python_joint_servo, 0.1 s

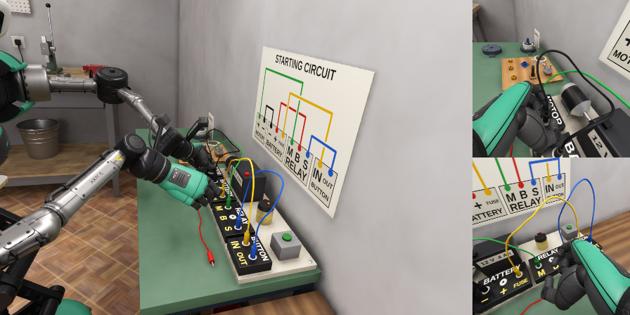R joints 78 46 -74 114 28 -71 123, 597 -74 102, 40 54 -74, 80 -60 0, 10, tips 18 30 107, 18 65 108, 6 44 74, -10 41 66, -21 39 60. L joints 99 23 -105 85 -139 97 -8, 656 145 60, 69 0 -72, 1 -100 0, 7, tips 18 -30 107, 18 -60 107, 7 -43 73, -10 -41 62, -22 -40 57. Torso joints 216. Base. Camera 508 -683 482, 23 88 -41, 97 -21 9
right.servo_j([1.353, 0.800, -1.290, 1.996, 0.492, -1.233, 2.146])
right.gripper.move(0.010)
right.move_thumb(0.018, 0.030, 0.107)
right.move_index(0.018, 0.065, 0.108)
right.move_middle(0.006, 0.044, 0.074)
right.move_ring(-0.010, 0.041, 0.066)
right.move_little(-0.021, 0.039, 0.060)
left.servo_j([1.734, 0.397, -1.835, 1.484, -2.427, 1.685, -0.142])
left.gripper.move(0.007)
left.move_thumb(0.018, -0.030, 0.107)
left.move_index(0.018, -0.060, 0.107)
left.move_middle(0.007, -0.043, 0.073)
left.move_ring(-0.010, -0.041, 0.062)
left.move_little(-0.022, -0.040, 0.057)
torso.move(0.216)
base.move(0.000, 0.000, 0.000)

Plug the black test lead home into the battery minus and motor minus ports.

right.servo_j([1.354, 0.796, -1.291, 1.995, 0.491, -1.235, 2.146])
right.move_thumb(0.017, 0.029, 0.107)
right.move_ring(-0.010, 0.041, 0.065)
left.servo_j([1.733, 0.409, -1.836, 1.512, -2.427, 1.698, -0.125])
left.gripper.move(0.013)
left.move_thumb(0.018, -0.030, 0.106)
left.move_index(0.016, -0.071, 0.108)
left.move_middle(0.007, -0.043, 0.075)
left.move_ring(-0.010, -0.041, 0.064)
left.move_little(-0.022, -0.040, 0.058)
base.move(0.000, 0.000, 0.001)
